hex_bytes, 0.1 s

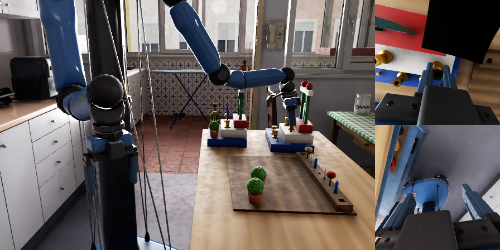R -181 330 654, 0 100 0, -83 0 -56, 94. L 489 368 1341, 21 98 -3, -15 0 -99, 20. Base. Camera 495, 0 27 96, 100 0 0

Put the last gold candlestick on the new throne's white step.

8008008008008008000007F07FB83F800800800FFF800800800
